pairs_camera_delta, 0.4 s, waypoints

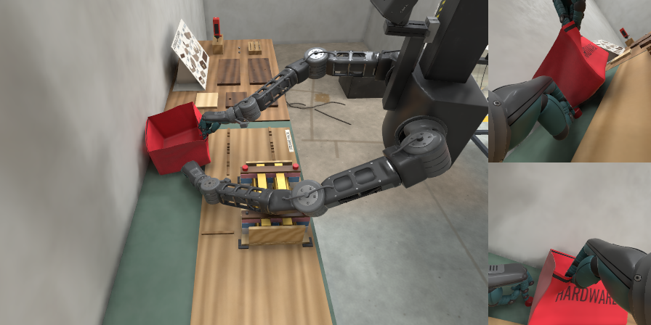R -170 -107 1190, -53 72 45, -85 -46 -27, 0, tips 5 50 119, 20 32 117, 6 45 63, -10 43 56. L -222 47 1230, -36 22 91, 50 86 -1, 0, tips 21 -44 81, 17 -50 125, 6 -44 75, -10 -40 66. Base. Camera 1698, -1 -71 -70

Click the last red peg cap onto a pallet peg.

R: position x=-10 y=+1 z=+14 rotation rx=+0.0 ry=+0.1 rz=+0.0 thumb thumb_x=+12 thumb_y=+18 thumb_z=-8 index index_x=+3 index_y=-10 index_z=-7 middle middle_x=+0 middle_y=+0 middle_z=+0 ring ring_x=+0 ring_y=+0 ring_z=+0 | L: position x=+0 y=-6 z=-5 rotation rx=-0.5 ry=+0.1 rz=-0.2 thumb thumb_x=+0 thumb_y=+0 thumb_z=+0 index index_x=-1 index_y=-3 index_z=+0 middle middle_x=+0 middle_y=+0 middle_z=+0 ring ring_x=+0 ring_y=+0 ring_z=+0 | base forward=+0 left=+0 turn_left=+0.0
